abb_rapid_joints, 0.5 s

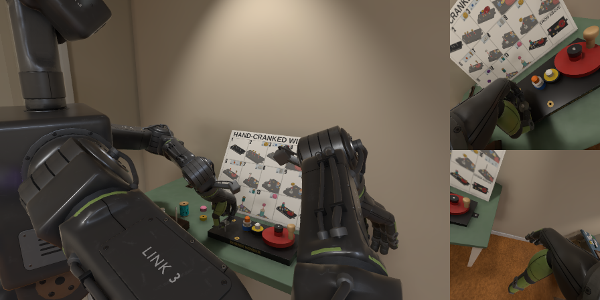R joints 40 76 -29 125 64 -79 42, 433 -332 967, -1 0 -100, 100 1 -1, 96, tips 15 -12 123, 21 106 124, 4 106 125, -13 107 122, -28 104 102. L joints 76 25 -97 117 40 -102 116, 429 68 835, 0 0 -100, -91 -41 0, 10, tips 18 -28 107, 18 -62 108, 6 -45 64, -10 -42 57, -22 -41 52. Torso joints 380. Base. Camera 17 -589 1264, 52 82 -24, 85 -53 -1
T_ROB_R: MoveAbsJ [40.3,75.8,-28.7,125.3,63.8,-78.8,41.8], vmax, fine, tool0;
T_ROB_R: g_MoveTo 96.0;
T_ROB_R: Set_thumb [15.0,-12.1,123.1];
T_ROB_R: Set_index [21.1,105.7,124.2];
T_ROB_R: Set_middle [4.0,106.4,125.3];
T_ROB_R: Set_ring [-12.5,106.7,121.6];
T_ROB_R: Set_little [-28.1,104.4,102.2];
T_ROB_L: MoveAbsJ [76.1,24.6,-96.8,116.9,40.2,-101.6,116.0], vmax, fine, tool0;
T_ROB_L: g_MoveTo 10.2;
T_ROB_L: Set_thumb [17.7,-28.1,106.5];
T_ROB_L: Set_index [18.1,-62.1,108.2];
T_ROB_L: Set_middle [6.3,-44.6,64.3];
T_ROB_L: Set_ring [-10.4,-42.1,57.5];
T_ROB_L: Set_little [-21.7,-41.3,52.1];
Set_torso [379.6];
Set_base [0.0,0.0,0.0];

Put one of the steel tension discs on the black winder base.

T_ROB_R: Set_thumb [14.9,-12.0,123.1];
T_ROB_R: Set_index [21.1,105.6,124.3];
T_ROB_R: Set_ring [-12.6,106.7,121.6];
T_ROB_R: Set_little [-28.2,104.3,102.2];
T_ROB_L: MoveAbsJ [74.9,24.4,-97.7,115.9,38.6,-100.7,116.2], vmax, fine, tool0;
T_ROB_L: g_MoveTo 0.0;
T_ROB_L: Set_thumb [17.2,-29.4,105.0];
T_ROB_L: Set_index [18.4,-57.7,106.3];
T_ROB_L: Set_middle [6.3,-44.6,64.2];
T_ROB_L: Set_ring [-10.1,-41.9,57.6];
T_ROB_L: Set_little [-21.3,-41.3,52.1];
Set_base [0.1,-0.1,0.0];
